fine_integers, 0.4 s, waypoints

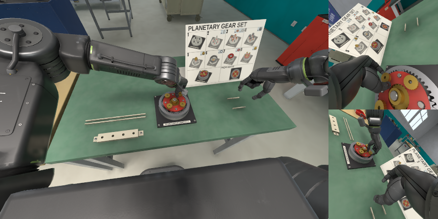R 352 -340 182, 1 0 -100, 82 58 1, 25, tips 12 13 105, 12 66 106, 5 36 62, -9 33 55, -18 33 50. L 461 -122 82, -1 2 -100, -69 72 2, 10, tips 13 -23 104, 12 -56 106, 6 -37 55, -8 -33 49, -18 -33 45. Base. Head -7 57. Camera 123 -9 481, 54 -6 -84, -12 -99 0
35217,-34028,18164,14436,27834,61,2503,1247,1337,10460,1241,6582,10571,505,3619,6206,-866,3349,5526,-1813,3287,5016,46055,-12201,8210,-11696,29156,275,1042,1265,-2325,10438,1233,-5575,10554,577,-3679,5463,-799,-3349,4922,-1773,-3327,4468,0,0,0,-1166,9933

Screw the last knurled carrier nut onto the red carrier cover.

35186,-34112,18147,14439,27830,60,2513,1259,1437,10459,1236,6498,10572,476,3681,6171,-872,3349,5525,-1790,3288,5028,46026,-12343,8324,1801,31380,147,0,1461,-3945,9994,1449,-4061,10061,579,-3780,5298,-796,-3446,4776,-1736,-3336,4426,-34,1,12,-1166,9933
